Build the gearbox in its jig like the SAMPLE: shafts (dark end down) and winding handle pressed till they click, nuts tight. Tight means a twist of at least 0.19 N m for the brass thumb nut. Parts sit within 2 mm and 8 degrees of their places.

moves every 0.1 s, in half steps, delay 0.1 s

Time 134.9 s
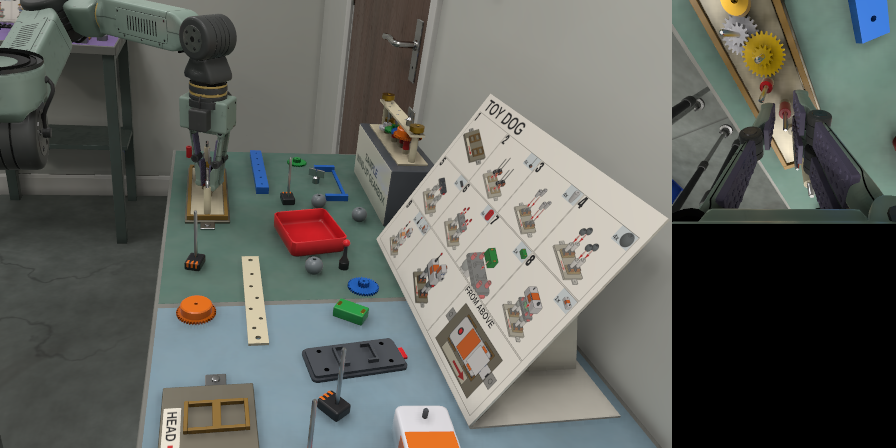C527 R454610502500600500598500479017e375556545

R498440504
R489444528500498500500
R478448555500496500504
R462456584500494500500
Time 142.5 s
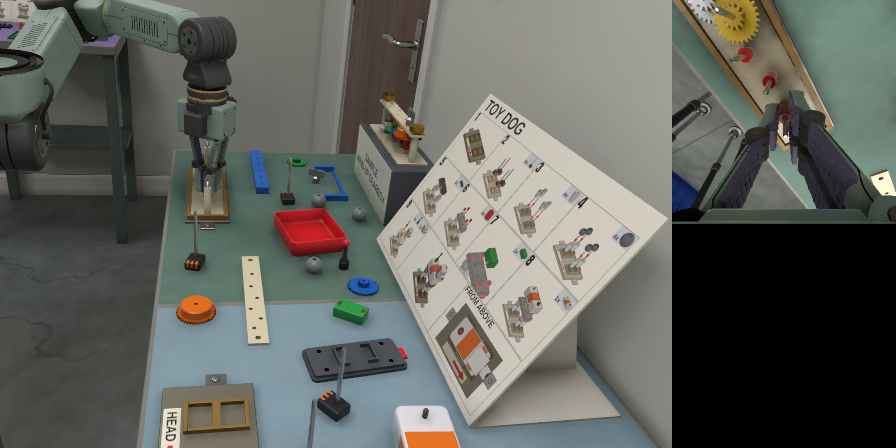C527 R455613493500600500594500466009e381556546

hold
hold
hold
R500502500
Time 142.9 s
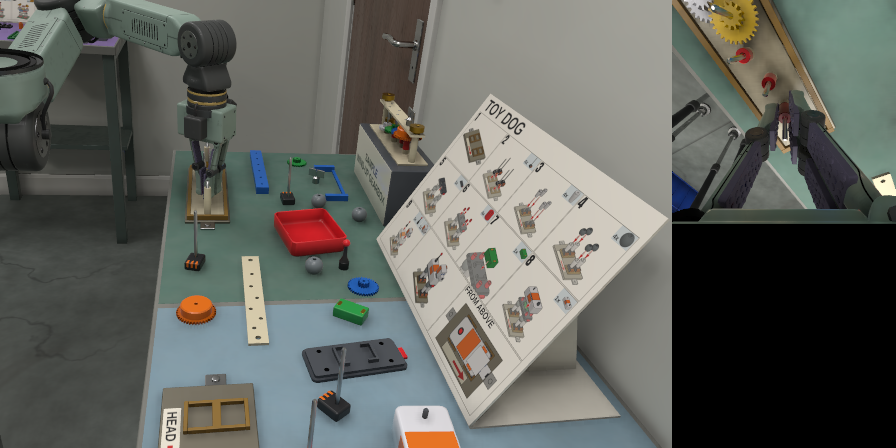C527 R455614493500600500594500466009e381556546

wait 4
R500502500500500500510
R500502500500500500508
hold
hold
R500490500
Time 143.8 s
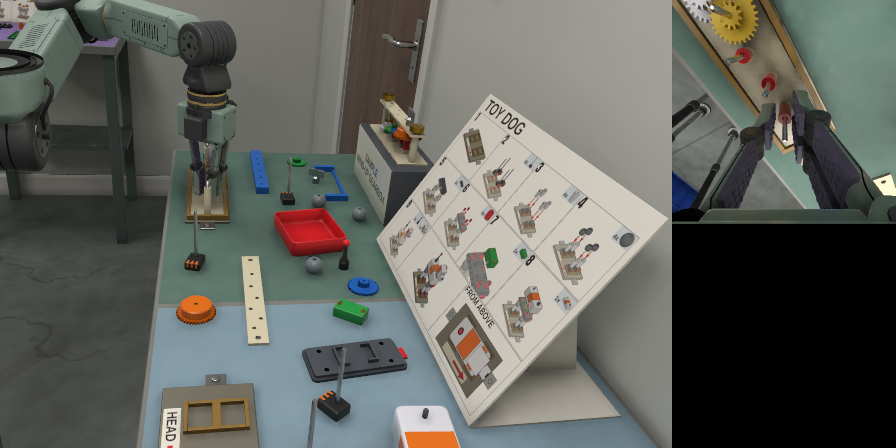C527 R455614493500600500594500466017e381556546

R500470500
R500452500e500486496
R500442500
R512442509500504500500
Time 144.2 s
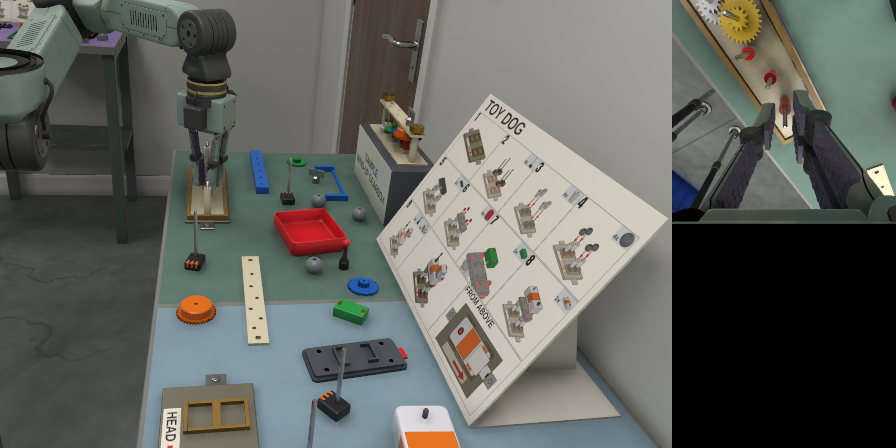C527 R455606493500600500594500466017e381553545

R531444527500512500500
R552448550500520500509
R567456571500524500500
R572470585502528500500
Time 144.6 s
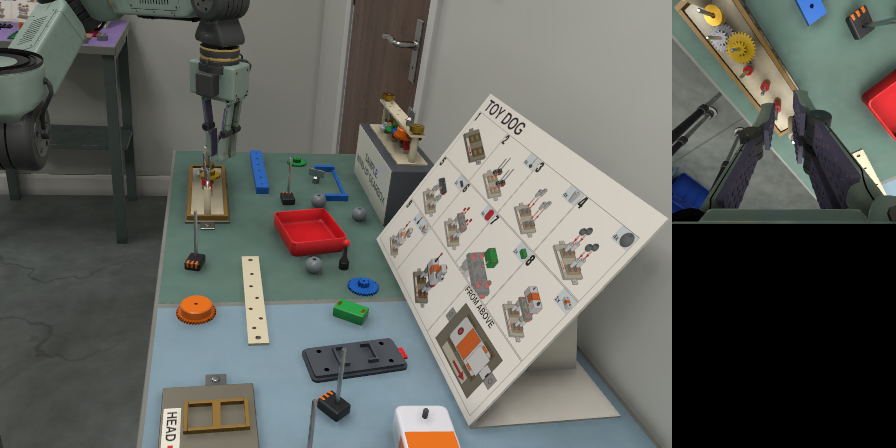C527 R463594501500600499590500457021e386552545

R572488595502530500500
R566508601502528500500
R559526603502528500500e524510501
R553538603502530498500e520514503
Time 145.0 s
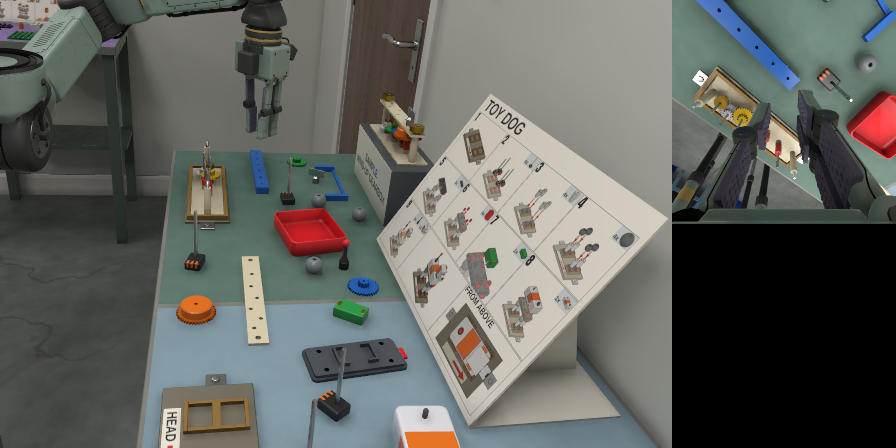C527 R477593522499600499579500438026e394555546

R547546602502534498500e522528507
R542552594502536498500
R536554586502538498500
R529550573502536498500
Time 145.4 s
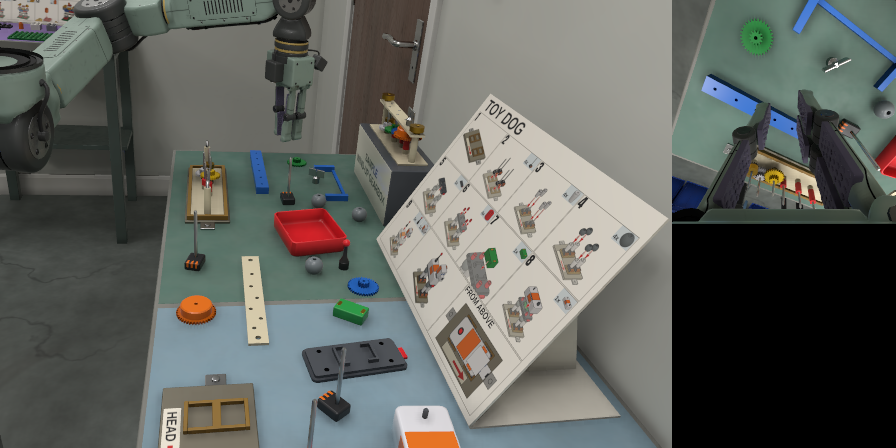C527 R487602543499600499561500421026e400562547

R521542559502532498500
R516534543502524498500
R511524529502516498500
R507516516502510498500
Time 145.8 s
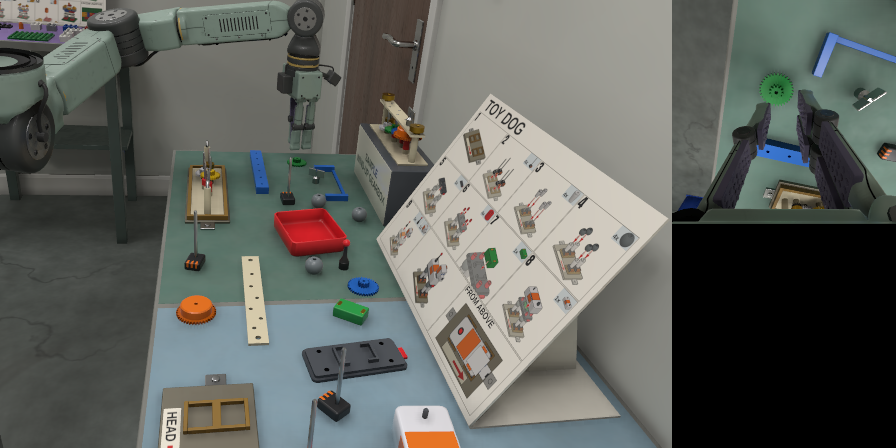C527 R491611554500600499543499410026e403567548

hold
hold
R500500500502500500500
R500500502
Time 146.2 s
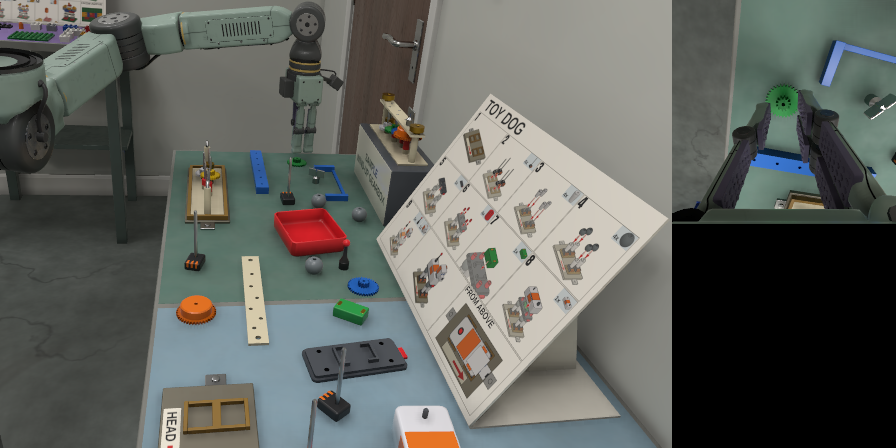C527 R492612556500600500540500408026e403567548

R500498500500506500500
R498494498500520500500
R496496498500534500500
R496502498500548500500
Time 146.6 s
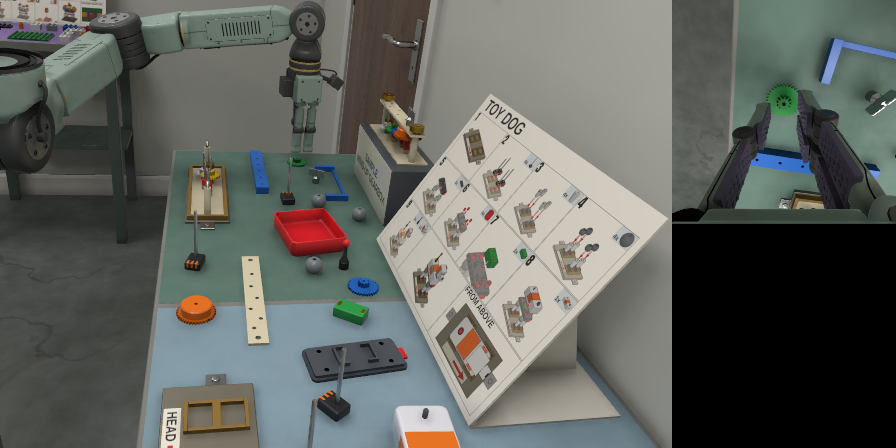C527 R492611555500600500530500405026e403567548

R498514500500546500500
R500528502500530500500
R502534502500516500500
R502530502
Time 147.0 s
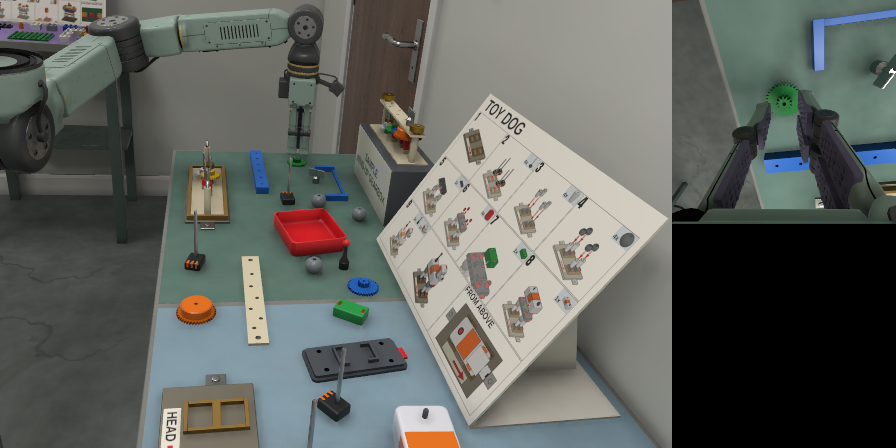C527 R491615556500600500503500400026e403570548

R500520500
hold
R500502500500500500474
hold
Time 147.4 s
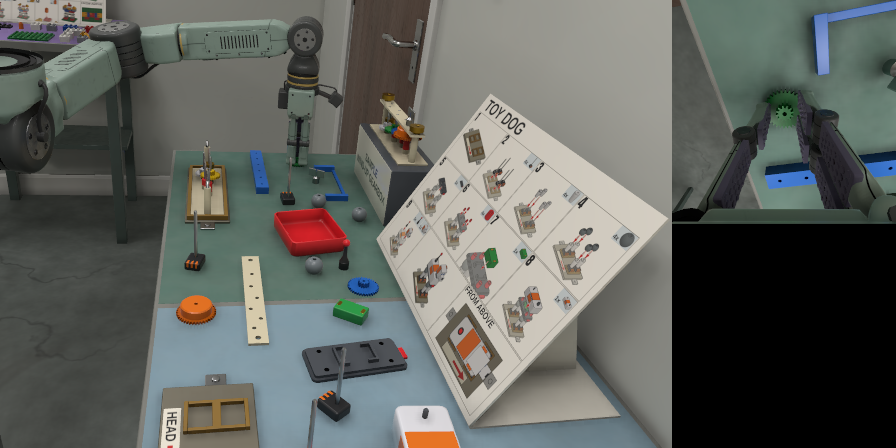C527 R492619556500600500501500400026e402571549

hold
hold
hold
hold
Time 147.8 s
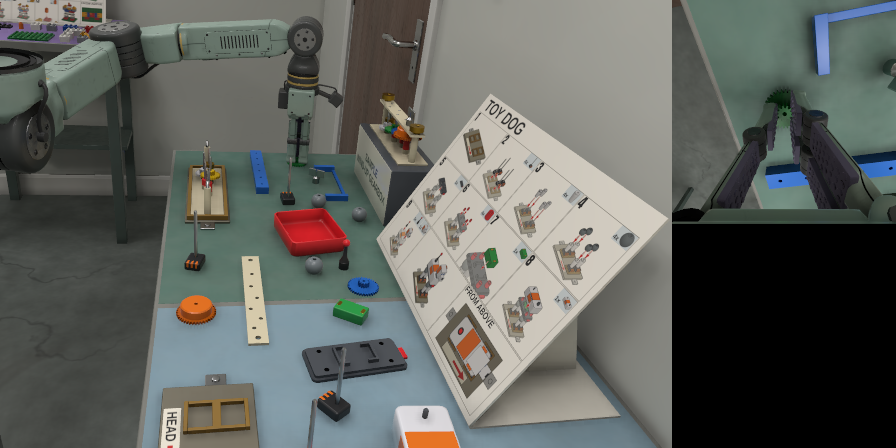C527 R492619556500600500501500400012e402571549

hold
hold
R498494496
R493478488500504500500
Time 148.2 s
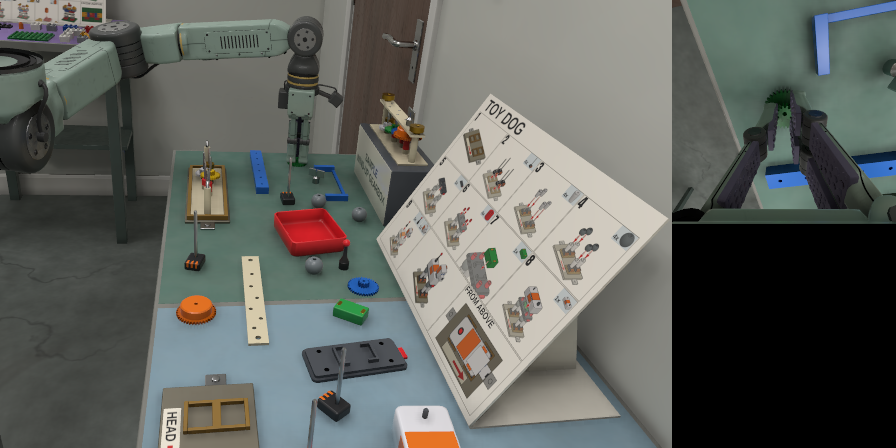C527 R492619556500600500501500400011e402571549

R481460473500514500500
R468446453500524502500e472452495
R459438436500532502500e464442492
R451436426500538502500
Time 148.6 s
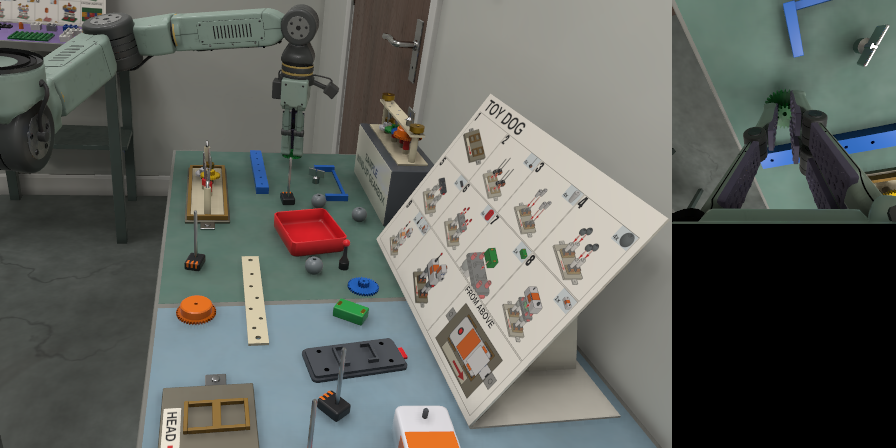C527 R487609548500600501488501401011e396562548

R449442424498540502500
R448448420498546502500
R443456421498550502500e460476494
R437468425498554502500e452468490
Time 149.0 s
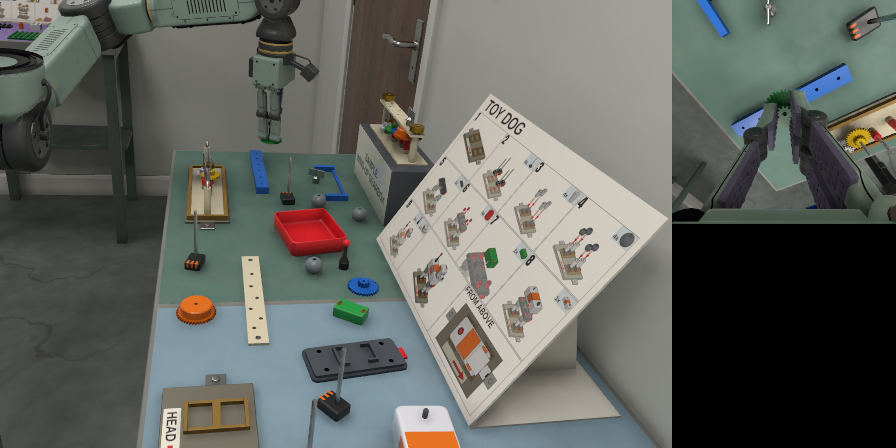C527 R476597531500600501458501409011e388557547

R433478429498556502500e452482494
R431488433498558502500
R434496443498554502500e458510500
R438504451498548502500e454494492
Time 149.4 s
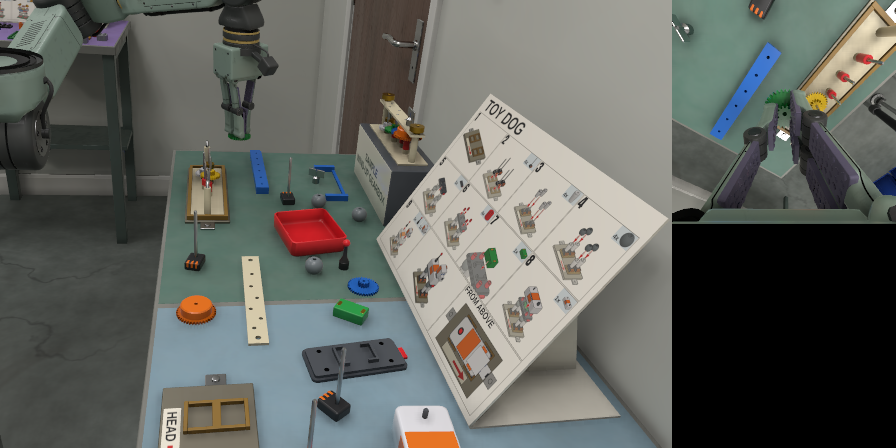C527 R461593516501600501425501434011e378555546

R452514462498538502500e462498494
R465526472498528502500e476514501
R481532485498516502500
R492530494
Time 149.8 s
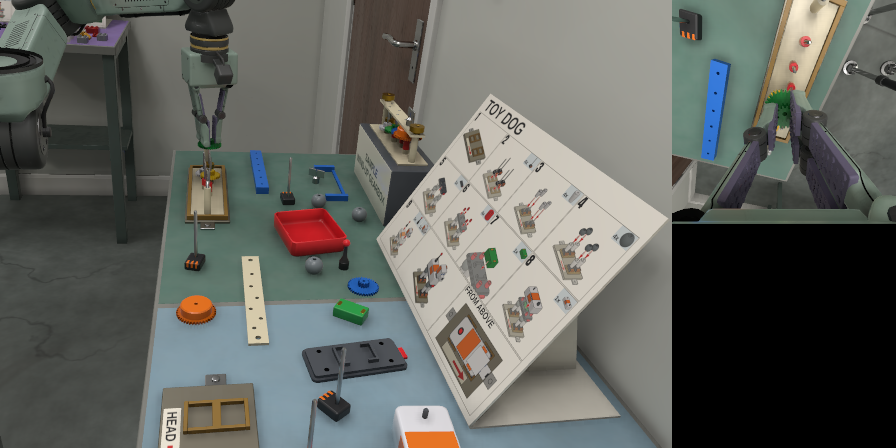C527 R452597509500600501411500455011e372557545

R498520500500502500500
hold
R500502500
hold
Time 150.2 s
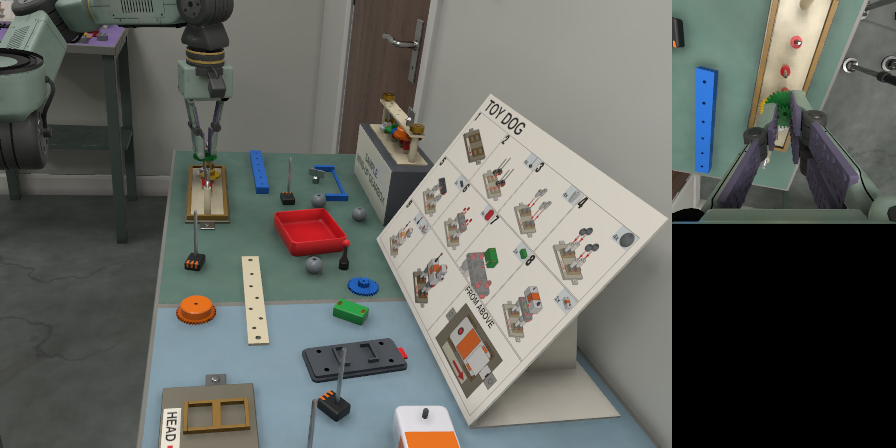C527 R451601508500600501410500457011e371559546

hold
R500502500
R500506498
R500508498
R500510500
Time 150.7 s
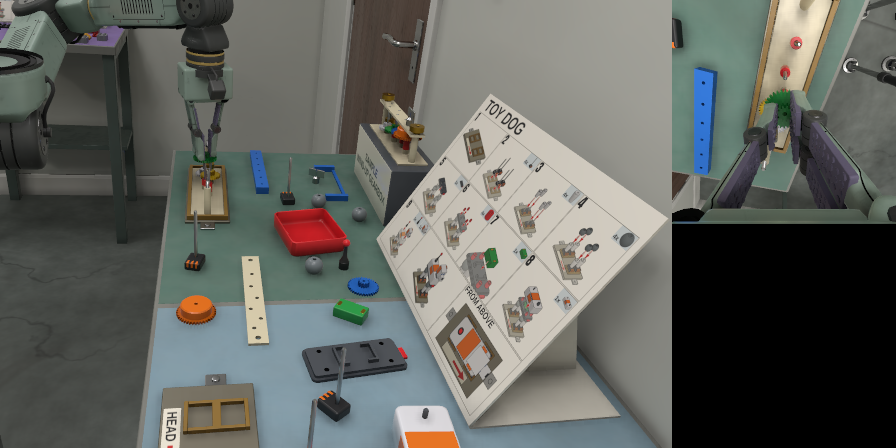C527 R451602508500600501410500457011e371559546

R500510502
R500512500
R500518500
R500526500
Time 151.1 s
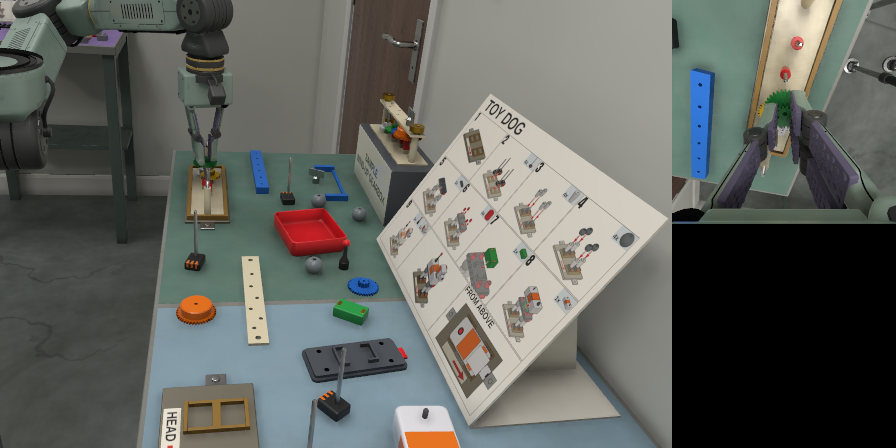C527 R451605508500600501410500457011e371560546

R500528500
R500524500
R500518500
R500514500
